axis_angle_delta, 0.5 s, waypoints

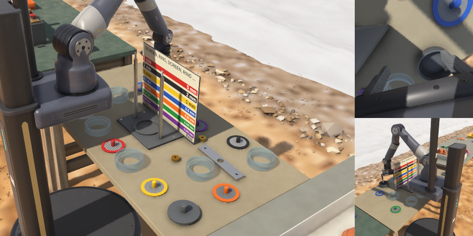R 497 88 89, 1 0 -100, 49 87 0, 110. Base. Camera -459 -1335 975, 51 68 -53, 82 -57 5

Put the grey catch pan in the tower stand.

position: 5.7 1.2 -1.2; rotation: 0.92 0.39 0.00 0.5
base: 0.0 0.0 0.0
